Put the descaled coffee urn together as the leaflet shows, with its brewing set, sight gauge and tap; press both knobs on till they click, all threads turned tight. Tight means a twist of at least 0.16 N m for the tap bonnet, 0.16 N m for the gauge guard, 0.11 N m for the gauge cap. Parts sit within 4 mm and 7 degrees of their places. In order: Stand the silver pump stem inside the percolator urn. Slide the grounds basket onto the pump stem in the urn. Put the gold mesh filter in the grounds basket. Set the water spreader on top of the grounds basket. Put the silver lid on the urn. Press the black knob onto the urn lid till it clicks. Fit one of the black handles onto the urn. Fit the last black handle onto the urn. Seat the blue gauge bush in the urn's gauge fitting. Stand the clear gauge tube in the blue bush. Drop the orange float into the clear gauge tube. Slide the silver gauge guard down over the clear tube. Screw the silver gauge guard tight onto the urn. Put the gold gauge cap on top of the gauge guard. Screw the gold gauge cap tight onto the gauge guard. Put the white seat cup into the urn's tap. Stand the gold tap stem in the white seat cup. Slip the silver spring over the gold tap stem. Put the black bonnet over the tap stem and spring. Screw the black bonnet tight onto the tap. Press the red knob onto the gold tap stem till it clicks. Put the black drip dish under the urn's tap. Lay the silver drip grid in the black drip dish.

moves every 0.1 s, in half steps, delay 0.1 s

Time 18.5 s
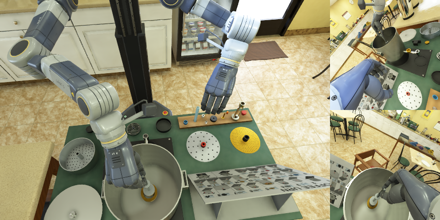C553 R485620284525597503512500401000t514537625i516558626m507544565r490542558l478541553e405576357 L538614346500600500547500588050t515485624i521421625m504420625r488420622l473418609e575595435

R498518504
R498508502
R498504502
hold
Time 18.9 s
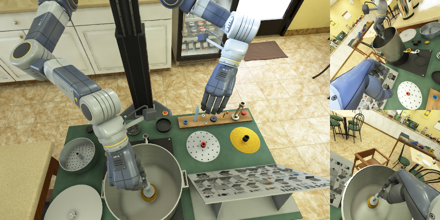C553 R485623284525597503512500401000t514537625i516558626m507544565r490542558l478541553e405578357 L538614346500600500547500588050t515485624i521421625m504420625r488420622l473418609e575595435

R498500504
hold
hold
hold
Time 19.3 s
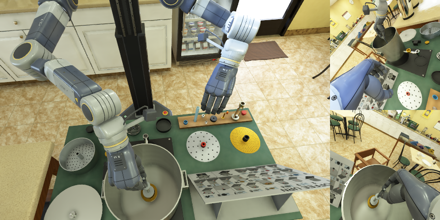C553 R485624285525597503512500401000t514537625i516558626m507544565r490542558l478541553e405578357 L538614346500600500547500588050t515485624i521421625m504420625r488420622l473418609e575595435

hold
hold
R498496504
hold
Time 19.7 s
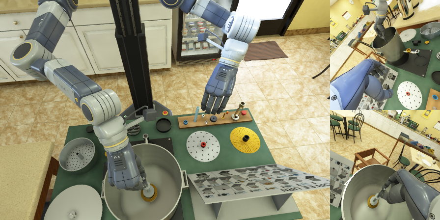C553 R485624285525597503512500401000t514537625i516558626m507544565r490542558l478541553e405578357 L538614346500600500547500588050t515485624i521421625m504420625r488420622l473418609e575595435

R496496502t502507498
hold
hold
R496502504
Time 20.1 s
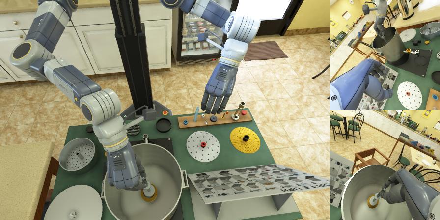C553 R485623285525597503512500401000t515537625i516558626m507544565r490542558l478541553e405578357 L538614346500600500547500588050t515485624i521421625m504420625r488420622l473418609e575595435

R496506504
R496508504
hold
R496500502
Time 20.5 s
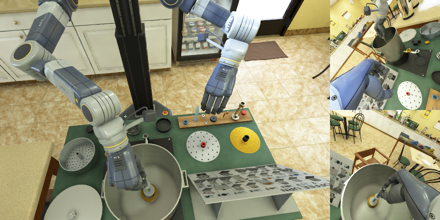C553 R485625285525597503512500401000t515537625i516558626m507544565r490542558l478541553e404579357 L538614346500600500547500588050t515485624i521421625m504420625r488420622l473418609e575595435

hold
hold
R498498504
hold
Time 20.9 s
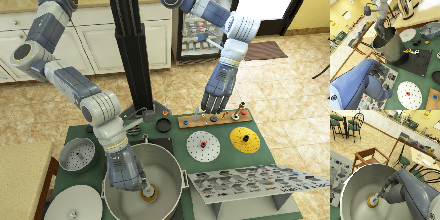C553 R484625285525597503512500401000t515537625i516558626m507544565r490542558l478541553e404579357 L538614346500600500547500588050t515485624i521421625m504420625r488420622l473418609e575595435

hold
R504498498
R509498493
R511498491
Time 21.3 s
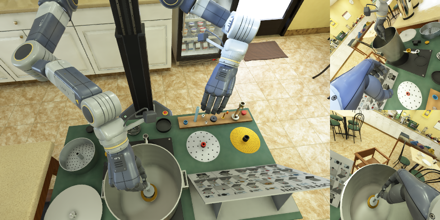C553 R485625284526597503512500401000t515537625i516558626m507544565r490542558l478541553e405579357 L538614346500600500547500588050t515485624i521421625m504420625r488420622l473418609e575595435

R511498491
R511498493
R511498493
R511498491
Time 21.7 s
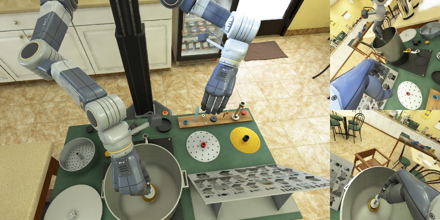C553 R489625281525597503512500401000t516537625i516558626m507544565r490542558l478541553e411578358 L538614346500600500547500588050t515485624i521421625m504420625r488420622l473418609e575595435

R509498493
R504498498
hold
R498496502
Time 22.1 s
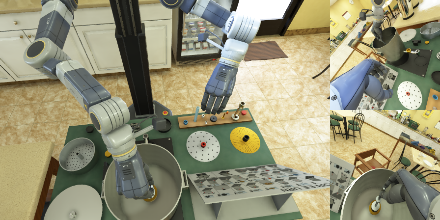C553 R490625280525597503512500401000t516538625i516558626m507544565r490542558l478541553e414577358 L538614346500600500547500588050t515485624i521421625m504420625r488420622l473418609e575595434

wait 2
Rt499507498
hold
R495500506
R491504507
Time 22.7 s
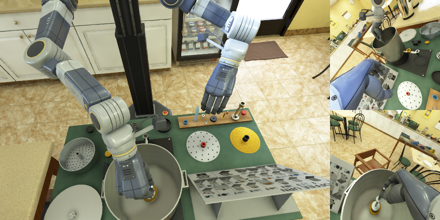C553 R490625280525597503512500401000t515538625i516558626m507544565r490542558l478541553e414577358 L538614346500600500547500588050t515485624i521421625m504420625r488420622l473418609e575595435

R489504509
R487502509
R487502511
R484500514
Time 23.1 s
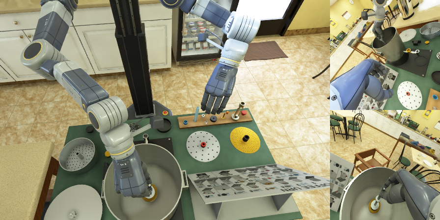C553 R488626282525597503512500401000t515538625i516558626m507544565r490542558l478541553e411579358 L538614346500600500547500588050t515485624i521421625m504420625r488420622l473418609e575595434

R484500514
R484500514
R485498512
R487498511
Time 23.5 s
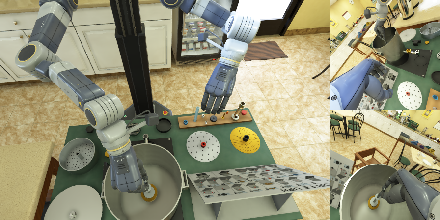C553 R486627284525597503512500401000t514538625i516558626m507544565r490542558l478541553e407580358 L538614346500600500547500588050t515485624i521421625m504420625r488420622l473418609e575595435

R491498507
R495500506
R498498504
hold
hold
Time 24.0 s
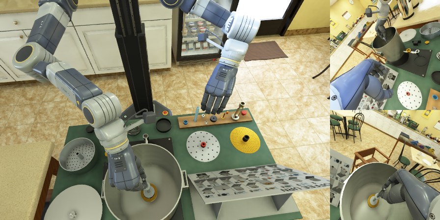C553 R485627285525597503512500401000t514538625i516558626m507544565r490542558l478541553e405580358 L538614346500600500547500588050t515485624i521421625m504420625r488420622l473418609e575595435

R498502502
R498506502
R498506504
R498506504t501507498
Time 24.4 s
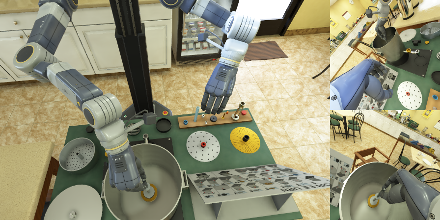C553 R485628285525597503512500401000t514538625i516558626m507544565r490542558l478541553e405581358 L538614346500600500547500588050t515485624i521421625m504420625r488420622l473418609e575595435

Re502494498
hold
hold
hold
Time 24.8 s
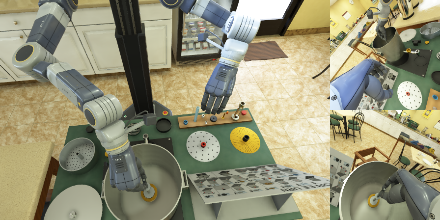C553 R485628285525597503512500401000t515537625i516558626m507544565r490542558l478541553e404580358 L538614346500600500547500588050t515485624i521421625m504420625r488420622l473418609e575595435

Rt501503499i501496499
Rt499500500i500499500
Rt500499500i500502500
Rt500498500i500503500
Rt500496500i499504500
Rt500492500i499507500m500500502r500500502l500500501
Ri499505500m500501504r500499504l500500502
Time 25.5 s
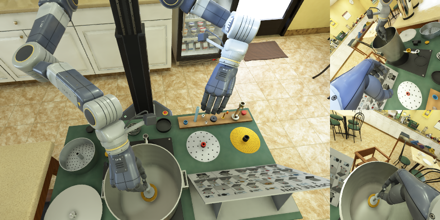C553 R485628285525597503512500401004t514534625i515562626m507544565r490542558l478541553e404580358 L538614346500600500547500588050t515485624i521421625m504420625r488420622l473418609e575595434

Rt501496500i500502500m500500504l501498505
Rm500500504r500500504
Rt500500499l500500502
Rm500500502r500500502l500500502
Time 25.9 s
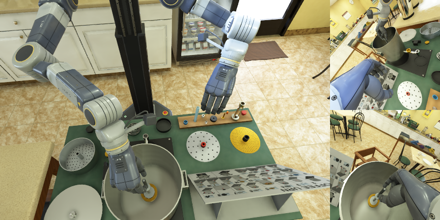C553 R485628285525597503512500401011t515528625i515566626m507544570r490541563l479540558e404580358 L538614346500600500547500588050t515485624i521421625m504420625r488420622l473418609e575595434

Rm500500502r500500502
hold
Rm499500502r500499501
Rr500499501l500499500
R498492502m500500502
R498480502
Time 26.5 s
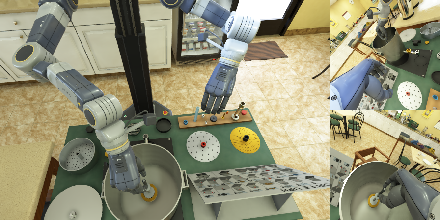C553 R485628285525597503512500401011t515528624i515565626m506544573r490540566l478539559e405580358 L538614346500600500547500588050t515485624i521421625m504420625r488420622l473418609e575595434

R498472504
R496472504
R496478502
hold
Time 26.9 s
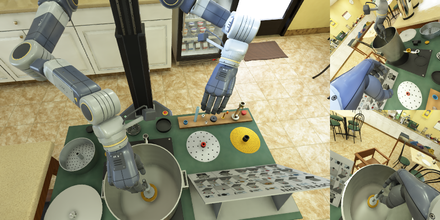C553 R485623285525597503512500401011t515528624i515565626m506544574r490540566l478539559e404578357 L538614346500600500547500588050t515485624i521421625m504420625r488420622l473418609e575595435

hold
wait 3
Rt500496501i500506501m499499504
Rt500484503i500518502m499504522
Rt500470501i502530500m498526542
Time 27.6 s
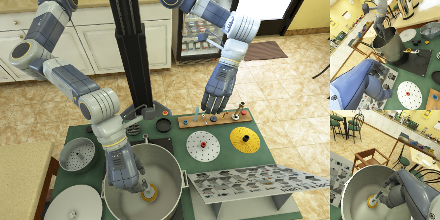C553 R485623285525597503512500401015t515526625i515569627m506543577r490540566l478539559e404578357 L538614346500600500547500588050t515485624i521421625m504420625r488420622l473418609e575595435

Rt501466498i506530498m497551544
Rt501475496i506522496m499549526
Ri506511497m503538507
hold
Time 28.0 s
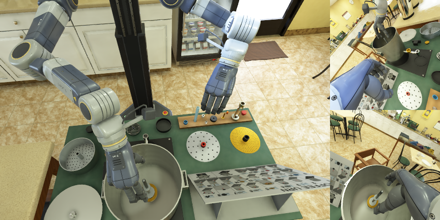C553 R485623285525597503512500401092t515490624i521603625m504593626r490540566l478539559e404578357 L538614346500600500547500588050t515485624i521421625m504420625r488420622l473418609e575595434

hold
Ri501504499
Rm500501500
hold
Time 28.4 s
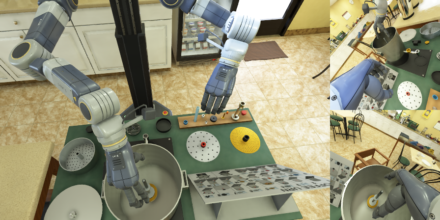C553 R485623285525597503512500401096t515488623i523603625m506606625r490540566l478539559e404578357 L538614346500600500547500588050t515485624i521421625m504420625r488420622l473418609e575595434

hold
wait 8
R498492504t499508502i500496501m500497500
R498486504t499517502i500488501m500488500
R494474503t500516501i500489500m500488500
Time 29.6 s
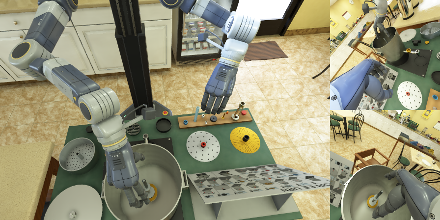C553 R485622285525597503512500401096t515492624i524601626m506604625r490540566l478539559e404577357 L538614346500600500547500588050t515485624i521421625m504420625r488420622l473418609e575595434

R487466507t500511500i500493499m500488500
R476462514500498502500t500510499i500492499m500488500
R464464520500496502500t500513500i500489500m500488500
R447468527500496504500t500513500i500488500m500488500e445490502
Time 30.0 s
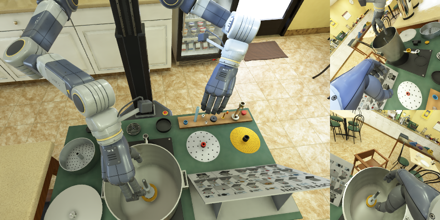C553 R481615286525597503513500401063t515509624i523588625m506587625r490540566l478539559e398575357 L538614346500600500547500588050t515485624i521421625m504420625r488420622l473418609e575595434

R432476535500496504500t500511500i500488500m500488500e431494507
R419490542502494504500t500508500i500488500m500488500e418504515
R409506547501492506500t500501500i500498500m500499500e413512523
R404518550499492508500t500499500i500498500m500498500e412518531
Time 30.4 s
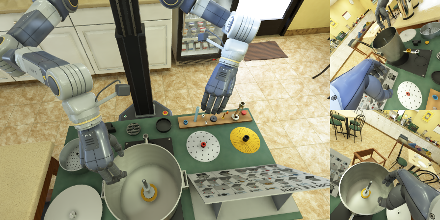C553 R468611293522598503515499401037t515522624i524574626m506574625r490540566l478539559e386575358 L538614346500600500547500588050t515485624i521421625m504420625r488420622l473418609e575595434

R404526550499492508500t500500499i500498500m500498500
R408534549501492506500t500506499i500494499m500494499r500501498l501501498
R411542547501492506500t500501500i500499500m500499500r500501500l501500500
R415554543499492508500t500504500i500498500m500498500r500500499l501500500e432530555
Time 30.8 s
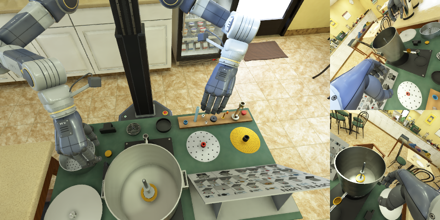C553 R448616303517599503521499402032t515523624i524570625m506570625r490540565l478539559e366580367 L538614346500600500547500588050t515485624i521421625m504420625r488420622l473418609e575595435

R421562542499494508500t500499500i500500501m500500501r500500501l500500501e440528558
R425568540499494506500t500502500i500498500m500498500e449534561
R428572539499492506500t500499501i500501500m500501500r500500501l500500501e455536564
R432578537499492508500i500501500m500501500e461536564
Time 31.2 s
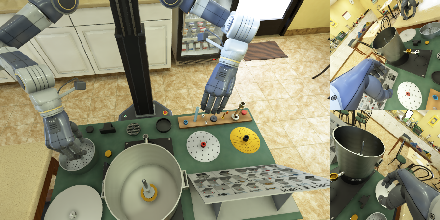C553 R428632313511599503527500404029t515525624i524569626m506569625r490541566l479539559e349589385 L538614346500600500547500588050t515485624i521421625m504420625r488420622l473418609e575595434

R434580535499494508500i500501500m500501500e467534565
R434580535497494506500e471530567
R434580535497492506500
R438580534499492506500
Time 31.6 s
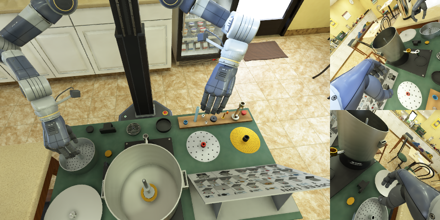C553 R413649320506600501532500405031t515524625i524570626m506570625r490540566l479539560e343596400 L538614346500600500547500588050t515485624i521421625m504420625r488420622l473418609e575595434

R440578532499494506500
R451574527497496506500
R461570522498496504500e497512530
R472560515
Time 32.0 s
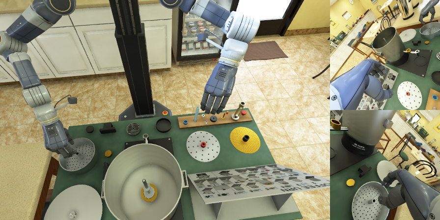C553 R402665326502600501536500407031t515524625i524570626m506570625r490540566l479539560e341600409 L538614346500600500547500588050t515485624i521421625m504420625r488420622l473418609e575595434

R481550510500498502500
R491538507
R498524504
R498514502
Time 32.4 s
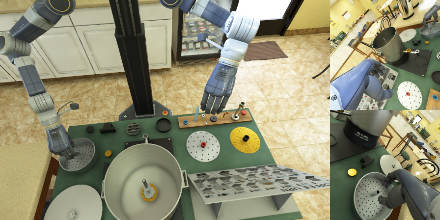C553 R398676328500600500538500407031t515524625i524570626m506570625r490540566l479539560e342603412 L538614346500600500547500588050t515485624i521421625m504420625r488420622l473418609e575595434

R500508502
hold
hold
hold
